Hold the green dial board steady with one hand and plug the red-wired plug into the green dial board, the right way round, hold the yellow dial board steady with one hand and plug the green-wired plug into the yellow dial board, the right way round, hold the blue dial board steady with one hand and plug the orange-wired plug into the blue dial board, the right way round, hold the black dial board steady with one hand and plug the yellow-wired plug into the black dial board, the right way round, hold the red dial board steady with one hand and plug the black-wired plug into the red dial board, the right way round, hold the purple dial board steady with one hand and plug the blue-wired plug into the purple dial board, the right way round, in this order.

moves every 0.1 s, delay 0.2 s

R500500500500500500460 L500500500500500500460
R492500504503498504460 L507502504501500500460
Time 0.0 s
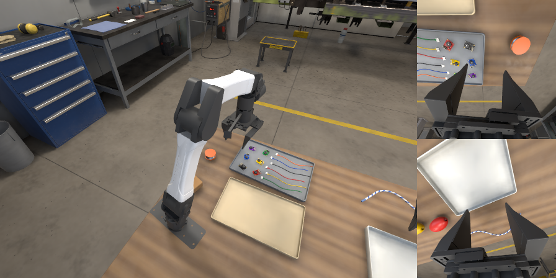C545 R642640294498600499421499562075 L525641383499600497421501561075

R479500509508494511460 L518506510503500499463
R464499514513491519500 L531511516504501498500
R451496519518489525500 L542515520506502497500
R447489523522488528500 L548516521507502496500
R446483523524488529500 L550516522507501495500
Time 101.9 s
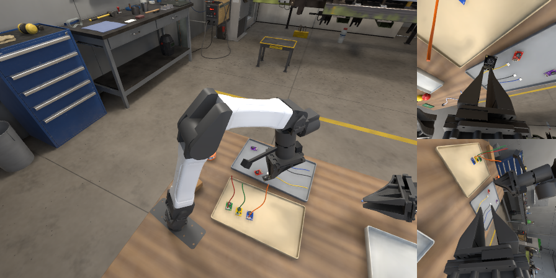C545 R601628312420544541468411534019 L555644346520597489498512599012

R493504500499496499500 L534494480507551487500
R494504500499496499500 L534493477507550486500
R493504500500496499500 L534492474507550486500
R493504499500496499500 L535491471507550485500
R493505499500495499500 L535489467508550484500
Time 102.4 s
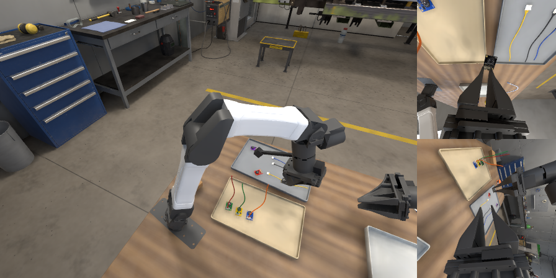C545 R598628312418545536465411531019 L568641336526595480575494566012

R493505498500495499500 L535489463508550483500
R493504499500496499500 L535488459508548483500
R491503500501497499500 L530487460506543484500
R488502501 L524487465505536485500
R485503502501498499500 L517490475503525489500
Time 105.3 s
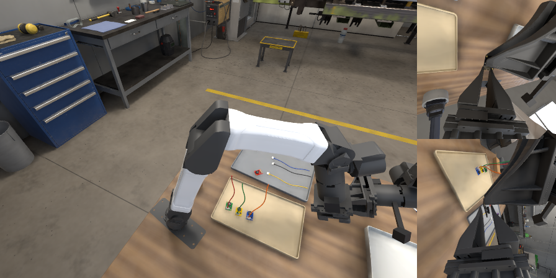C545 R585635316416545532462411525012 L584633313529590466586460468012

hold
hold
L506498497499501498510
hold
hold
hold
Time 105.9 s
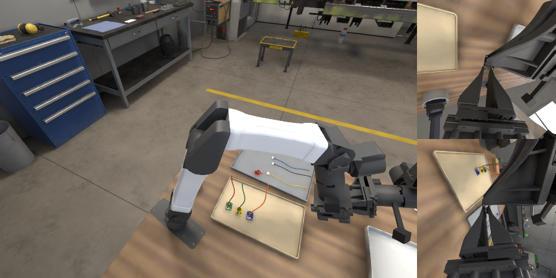C545 R584634316416544532462411524007 L584633312529589466586460468022

R497500499498500500500 L501491504500498499500
R497505497492501501500 L492479515501492500500
R494509495483504503500 L485481529501482504500
R489509493474507506500 L483493546501470509500
R483506492466509509500 L486508557501462511496
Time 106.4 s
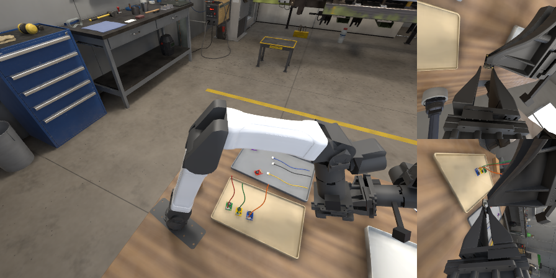C545 R584635315416545531464412530007 L583631315529590468589462473022

R477499493463510511500 L489518561500459511500
R474491496462510512500 L489528559500459512500
R472484498461510511500 L485535556499458513500
R471479500460510511500 L480538554499457513500
R471478501460510510500 L475537552499456512500
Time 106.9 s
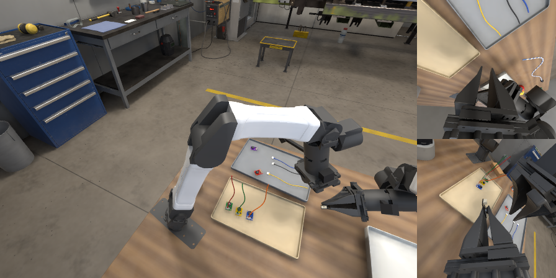C545 R575633314413545520485437576007 L576638342526596486592480534018

R473479502463509509500 L474538545500459512500
R477481501469507507500 L475540536500465512500
R483484500478505505500 L479539525499475511500
R488487500487503503500 L484535516498484509500
R493490500494502502500 L490526508498492507500
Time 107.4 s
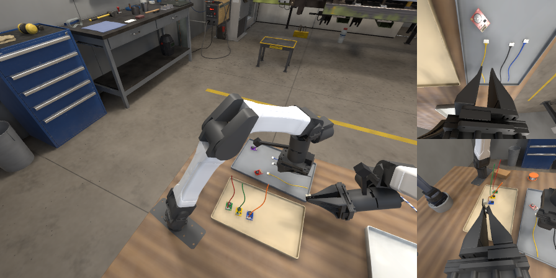C545 R562626315409540506505496600007 L564656364511599498552496586018

L494517504
hold
R497493498500500501500
hold
hold
hold
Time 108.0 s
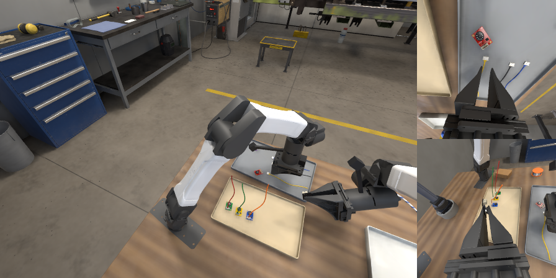C545 R561625315408539505507502600007 L562661365506600496546501589018

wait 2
L495510502500499504500
L491512501500499506500
L491513501500499506500
L492511502500499505500
L492511501499499505500
L493511499499499505500
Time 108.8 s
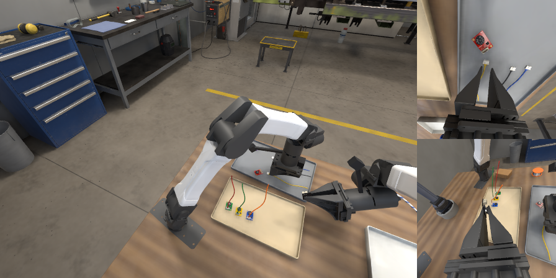C545 R561625315408539505507502600007 L561663365502600497546502589018

L493510500
L493508501499499504500
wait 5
L496497500501500501500
L497489501502500500500
L495494501501499501500
L495502499500499503500
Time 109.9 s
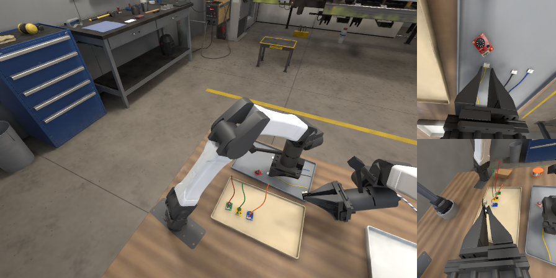C545 R561625315408539505507502600007 L561664365500600497546503589018

L496505498499500503500
L495507500499500504500
hold
hold
L496506500
hold
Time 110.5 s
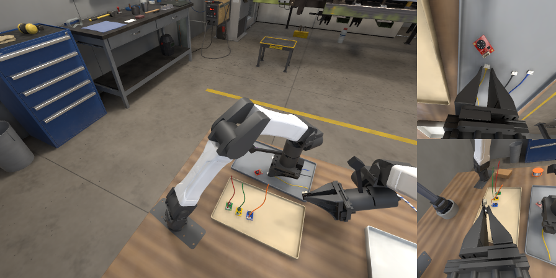C545 R561625315408539505507502600007 L560665365499600496546504589018

hold
L496506499499500503482
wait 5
L498483502501499501500
L500461502501496498500
L501446490501484495500
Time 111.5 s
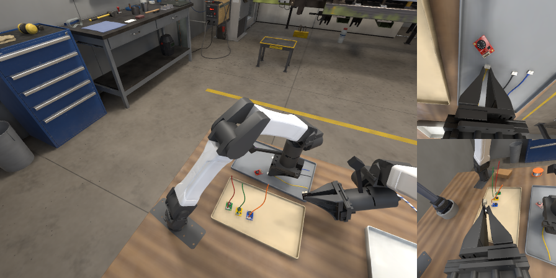C545 R561625315408539505507502600007 L559663365498600496546504589011

L499443476500469492500
L498449468499458491500
L500459463498453491500
L502464459495451491500
L501467457492450492500
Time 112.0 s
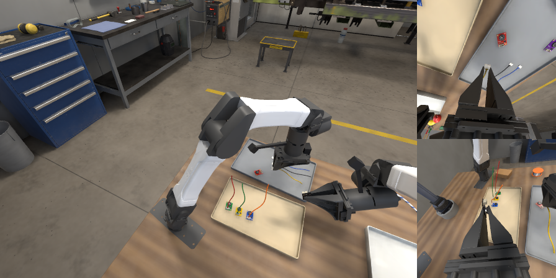C545 R561625315408539505507502600007 L559643355510599497495503600011

L503468460490450492500
L504468463489451492500
L504467466487451492500
L505466469486453492500
L506469473487458492500
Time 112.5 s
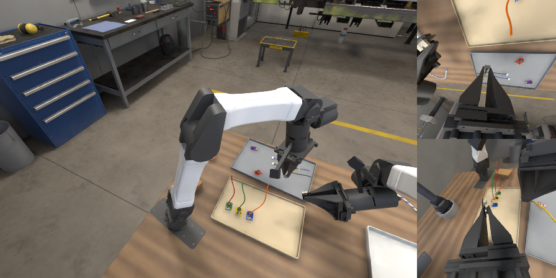C545 R561625315408539505507502600007 L560628337524597496423522559011

L506476476488465493500
L505488478492475495500
L505498481495484497500
L503502487
L501500495500497498500
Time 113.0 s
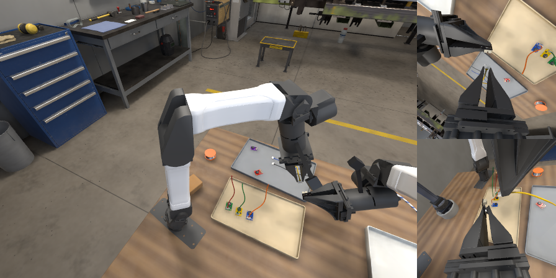C545 R561625315408539505507502600007 L563620326534594496406534507011

hold
hold
hold
hold
hold
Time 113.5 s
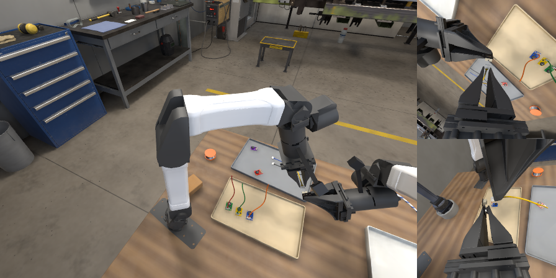C545 R561625315408539505507502600007 L563621325534594496406534505011

hold
hold
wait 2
R498494501501501502500 L502496498500501498500
R498494504 L504495497499502497500
R498494504501501502500 L504494496499503497500
